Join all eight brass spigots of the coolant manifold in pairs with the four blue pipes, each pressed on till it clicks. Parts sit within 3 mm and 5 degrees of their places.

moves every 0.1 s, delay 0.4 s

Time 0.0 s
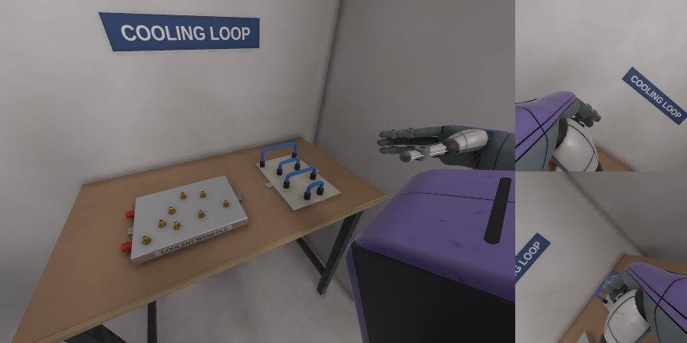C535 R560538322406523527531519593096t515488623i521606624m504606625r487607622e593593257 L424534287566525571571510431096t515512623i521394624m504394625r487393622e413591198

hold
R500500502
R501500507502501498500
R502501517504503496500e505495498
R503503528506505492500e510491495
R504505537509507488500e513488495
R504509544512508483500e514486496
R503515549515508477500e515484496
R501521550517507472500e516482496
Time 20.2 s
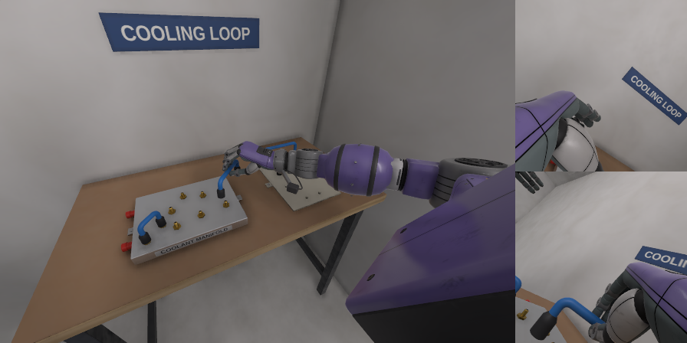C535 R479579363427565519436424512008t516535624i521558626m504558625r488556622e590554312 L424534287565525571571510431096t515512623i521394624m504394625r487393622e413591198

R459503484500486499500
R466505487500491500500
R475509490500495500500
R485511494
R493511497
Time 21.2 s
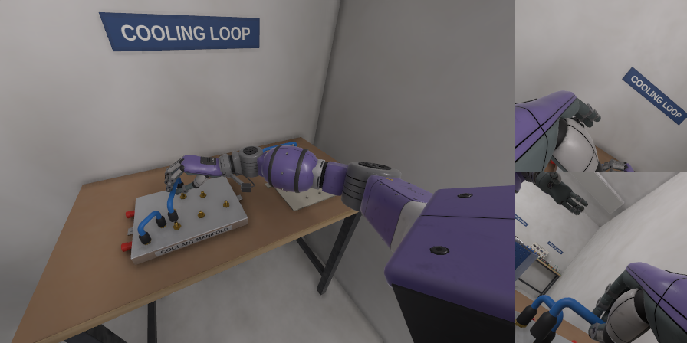C535 R445585349426566488436425484008t516535624i521558626m504558625r488556622e558564325 L424534287566525571571510431096t515512623i521394624m504394625r487393622e414591198

R499501500501499500500
R499503500
R499505500501499499500
R500507501
R500508501
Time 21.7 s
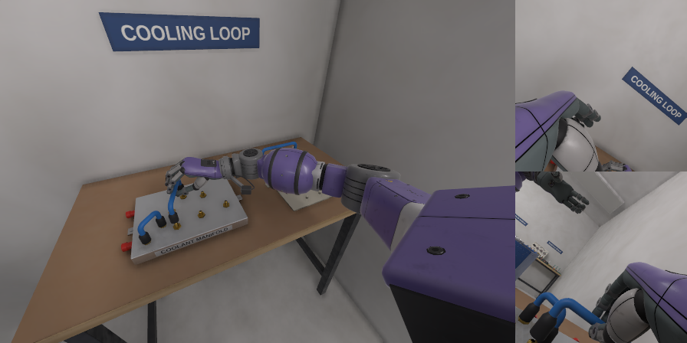C535 R445586348426566488436425484008t516535624i521558626m504558626r488556622e558565324 L424534287566525571571510431096t515512623i521394624m504394625r487393622e414591198

R500509500
R500509500
R500508500
hold
R500502500
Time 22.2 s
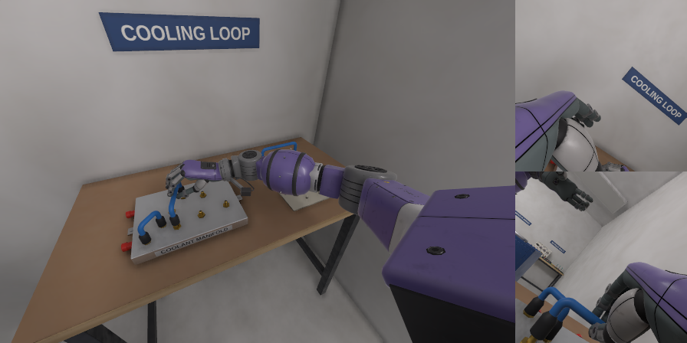C535 R445589349426567488436426482008t516535624i521558626m504558626r488556622e557566324 L424534287566525571571510431096t515512623i521394624m504394625r487393622e413591198

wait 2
R500503500t500526488i499482492m500493496r500497499
R501506500t502532484i499479490m500491495r500496498
R502509500500500500500t502533484i499477490m500490496
R503513501m501489496r501495498
R503517501i500475489m501488495
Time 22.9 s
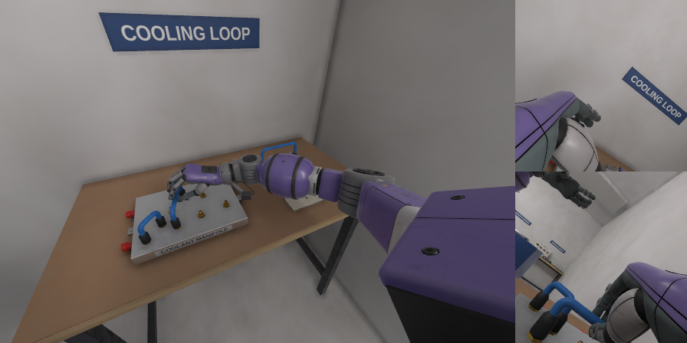C535 R445592349426566488436425482008t516535624i521558626m504558626r488556622e556567324 L424534287566525571571510431096t515512623i521394624m504394625r487393622e413591198

R503520501
R503520501t504530485i501475490r501494498
R502518501
R500510501
R498502501
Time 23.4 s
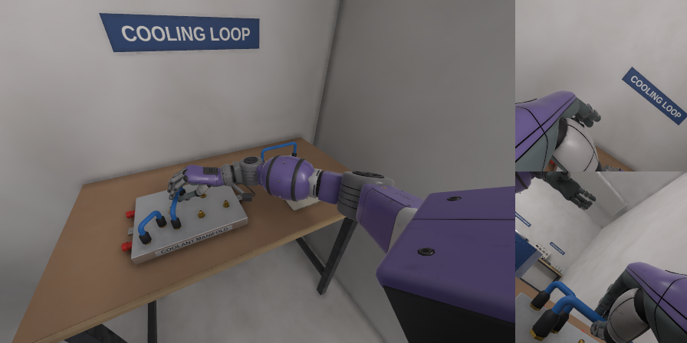C535 R445593349425565488437424481006t515539623i519561626m503560626r487558622e556569324 L424534287566525571571510431096t515512623i521394624m504394625r487393622e413592199

R498497501
R498495501
R498495501t504531484i504477491m502489495r501495498
hold
hold
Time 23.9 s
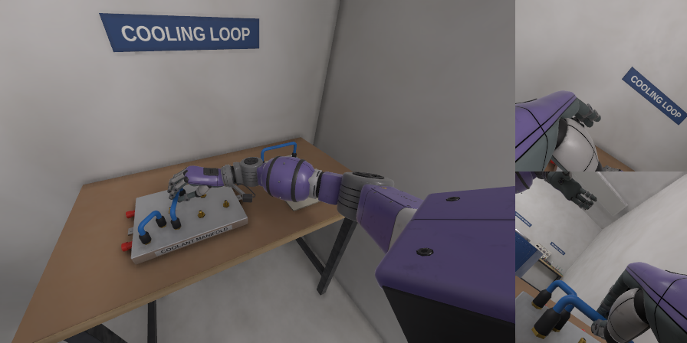C535 R445593349425565488437425481006t515540623i515561626m503561626r487559622e556568323 L424534287566525571571510431096t515512623i521394624m504394625r487393622e413592199

Rt504533483i501479491m500491496r500498499
Rt502526489i501484494m500493497
R499498501t501509497i501495498m500498499r500499500
R499499501t501500500i502501500m501501500r500501500
Rt500499500i500502500m500502500r500502500
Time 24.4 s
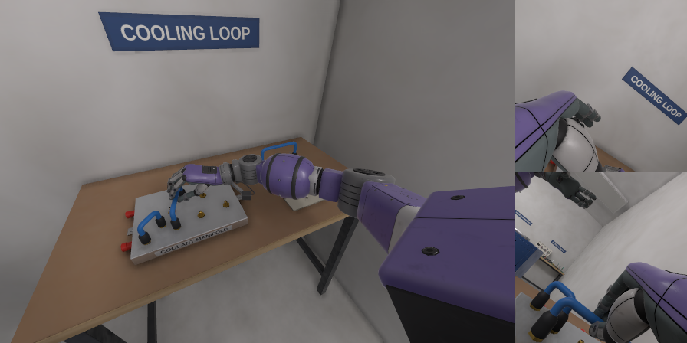C535 R445592348427567488436426482007t516537624i519558626m505558626r488556621e556567324 L424534287566525571571510431096t515512623i521394624m504394625r487393622e413591198

R500500500t499499499i500502500m500503500r500503500
Rt499499499i500503500m500503500r500503500
Rt499496499i500506500m500505500r500506500
Rt499495500i501505500r500506500
Rt499497500i502503499
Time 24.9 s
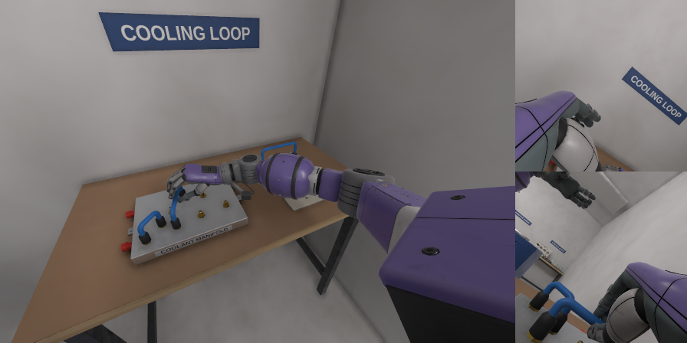C535 R445592349426566488436425482011t517533625i518559626m505559626r488557621e556567324 L424534287566525571571510431096t515512623i521394624m504394625r487393622e413591198

Rt499498500r500503500
R504495500t500497500i501503499m500504499r500504500
R510489502i501503500
R519484506500501500500
R528484510500503500500
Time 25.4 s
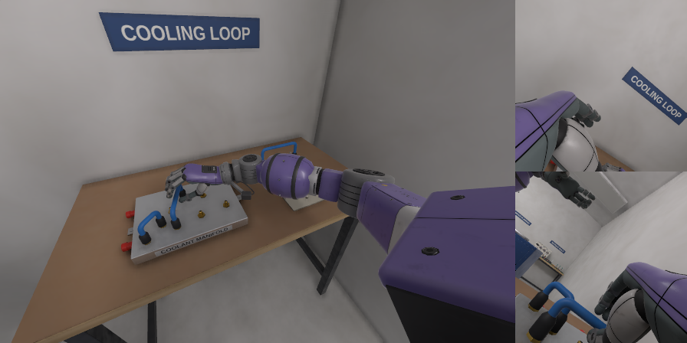C535 R445592349426566488436425482021t515529624i519565626m505564626r488564621e556567324 L424534287566525571571510431096t515512623i521394624m504394625r487393622e413591198

R535488516500508501500
R539493519499514501500
R541496521499517501500
R539497520499518501500
R538498520499519500500
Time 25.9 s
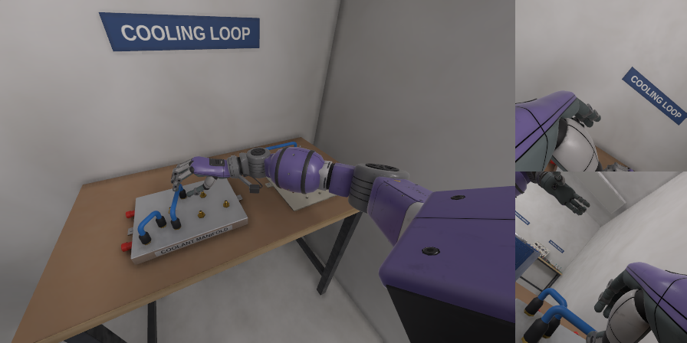C535 R452586351426566489435426483027t515526624i521568625m504568625r488568621e563563324 L424534287566525571571510431096t515512623i521394624m504394625r487393622e414591198

R537499519499519500500
R539500520500519501500
R539500520500519501500
R537500521500519501500
R537501521499519501500
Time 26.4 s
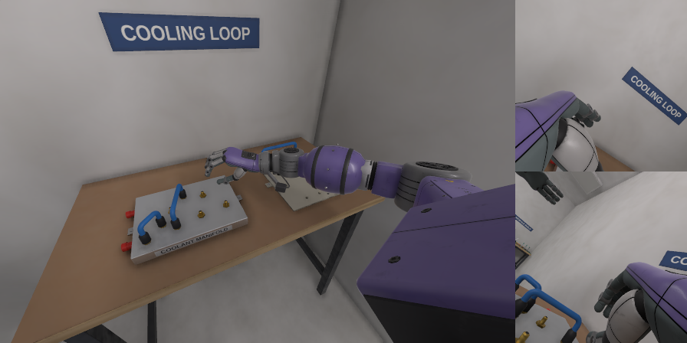C535 R472584362425565510434425503027t515526624i521568625m504568625r488568621e583558316 L424534287566525571571510431096t515512623i521394624m504394625r487393622e413591198

R537502520499519501500
R537501520500519501500
R538501520500520501500
R538501521500520500500
R537502521499520500500
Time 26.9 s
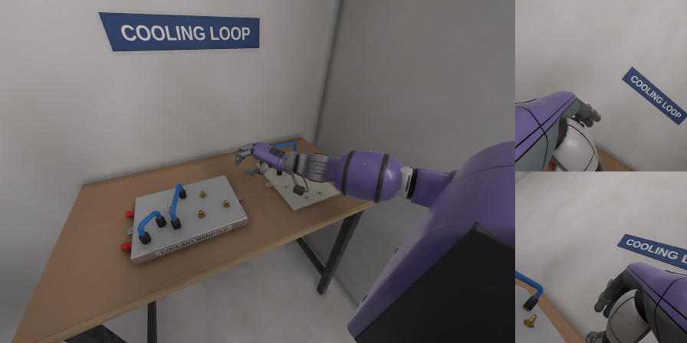C535 R492583373432565534441424526027t515526624i521568625m504568625r488568621e596557306 L424534287566525571571510431096t515512623i521394624m504394625r487393622e414591198

R537503521499519501500
R537505521500519501500
R537505521500519501500
R534506521500517501500
R530508519500514500500
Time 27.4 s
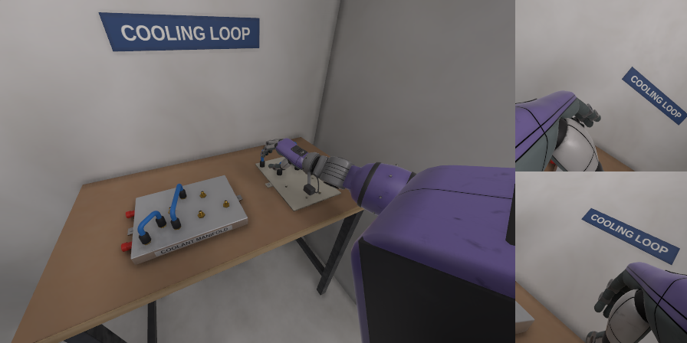C535 R512584384447565555454424545027t515526624i521568625m504568625r488568621e600567294 L424534287566525571571510431096t515512623i521394624m504394625r487393622e413591198

R523510517500509500500
R516512515500505500500
R507512511500502500500
R500510507
R498505503
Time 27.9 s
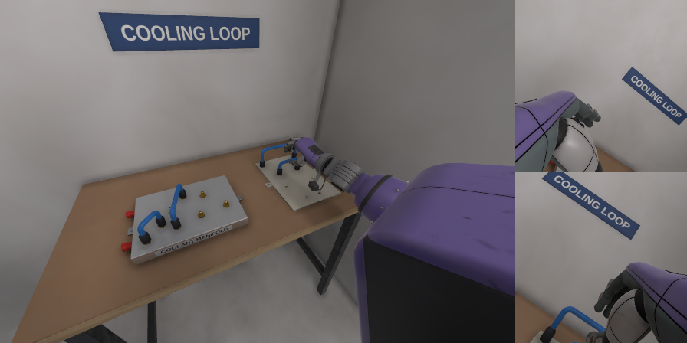C535 R531587395465564568471423557027t515526624i521568625m504568625r488568621e597579287 L424534287566525571571510431096t515512623i521394624m504394625r487393622e413591198

R499502501
hold
hold
R498504503
R497508507
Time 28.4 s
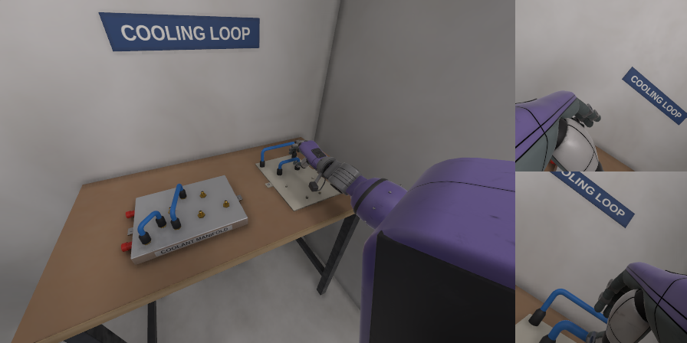C535 R535592401468564570474423559027t515526624i521568625m504568625r488568621e594581288 L424534287566525571571510431096t515512623i521394624m504394625r487393622e413591198

R496512510
R495513510
R496511508
R496509507t500502500i500498500m500498500r500498500
R498506505t500505500i500496500m500496500r500495500
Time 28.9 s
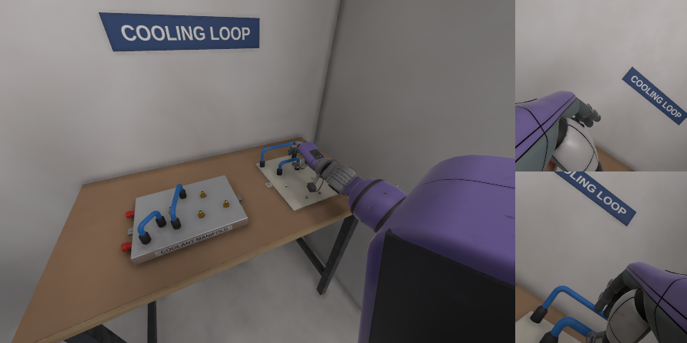C535 R535594403468564570473423559027t515526624i521568625m504568625r488568621e592582289 L424534287566525571571510431096t515512623i521394624m504394625r487393622e414591198

R499504503
Ri500496500m499496500r500495500
Rt500503500i500496500m499496500r500495500
Rt499503500i500496500m500496500r500495500
Ri500496500m500496500r500495500
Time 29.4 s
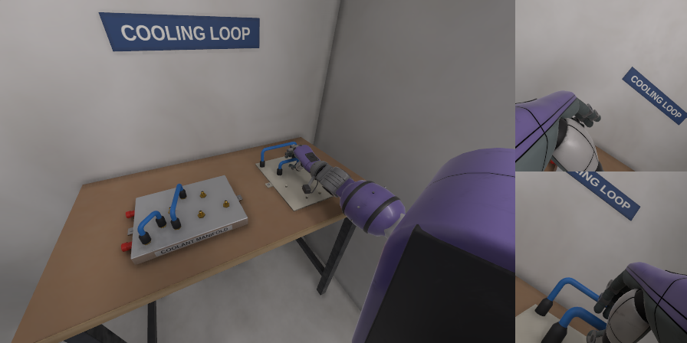C535 R533599406468564570474423559022t515529624i521565625m505566625r488565621e588584292 L424534287566525571571510431096t515512623i521394624m504394625r487393622e414591198

Rt500503500i500495500m500496500r500499500
Rt500504500i500495500m500496500r500501500
Ri500501500m500501500
Rt500503499i500497499m500499499r500499500
R500500500t501510496i499493497m500497498r500498499
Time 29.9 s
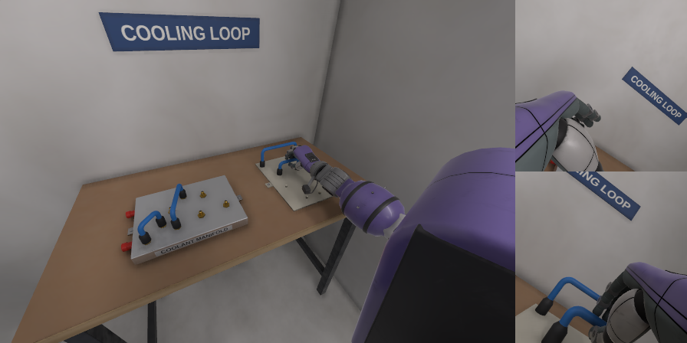C535 R533599406468564570474423559012t515533624i521560625m504560625r487559622e588585292 L424534287566525571571510431096t515512623i521394624m504394625r487393622e413591198

R500494500t502515494i499488495m501493497r500497499
R499487500t502516494i499488496
R497477498
R492473494500497500500
R483473487501491500500
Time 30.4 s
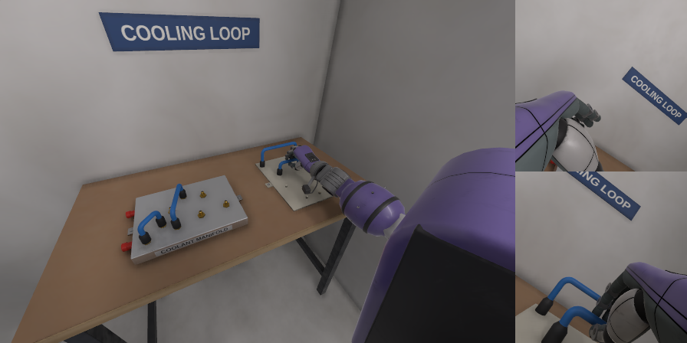C535 R533599406468564570473424559009t515535624i521559625m504559625r487559621e588584292 L424534287566525571571510431096t515512623i521394624m504394625r487393622e414591198

R475476482501486500500m500496499
R471481478500483500500
R470484478500481500500
R470488478501480499500
R469490478501480500500
